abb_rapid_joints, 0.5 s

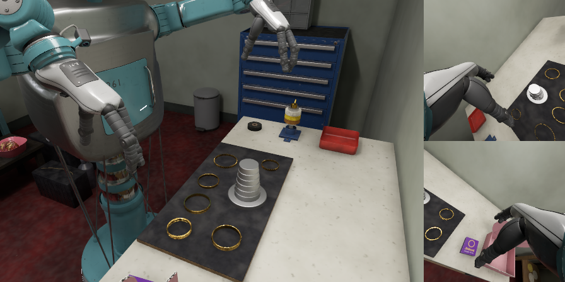R joints 96 73 -65 123 74 -85 48, 469 -319 307, 0 0 -100, 100 0 0, 96, tips 15 -12 123, 21 106 124, 4 106 125. L joints 113 34 -80 100 79 -86 61, 531 106 353, -8 -8 -99, -99 11 7, 96, tips 15 12 123, 21 -106 124, 4 -106 125. Torso joints 297. Base. Camera 814 -545 541, -48 71 -50, 83 55 -2
T_ROB_R: MoveAbsJ [95.9,73.1,-65.2,122.9,74.1,-85.1,48.1], vmax, fine, tool0;
T_ROB_R: g_MoveTo 96.0;
T_ROB_R: Set_thumb [15.0,-12.0,123.1];
T_ROB_R: Set_index [21.2,105.6,124.3];
T_ROB_R: Set_middle [4.0,106.3,125.3];
T_ROB_L: MoveAbsJ [112.6,34.1,-79.7,99.8,79.1,-85.8,61.4], vmax, fine, tool0;
T_ROB_L: g_MoveTo 96.0;
T_ROB_L: Set_thumb [15.2,12.0,123.1];
T_ROB_L: Set_index [21.2,-105.7,124.2];
T_ROB_L: Set_middle [4.1,-106.2,125.3];
Set_torso [296.7];
Set_base [0.0,0.0,0.0];

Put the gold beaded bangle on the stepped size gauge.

T_ROB_R: MoveAbsJ [95.7,73.1,-65.4,123.0,74.0,-85.0,48.1], vmax, fine, tool0;
T_ROB_L: MoveAbsJ [93.1,35.6,-66.6,104.0,80.6,-78.3,54.6], vmax, fine, tool0;
Set_torso [298.0];
Set_base [-0.1,0.1,0.0];
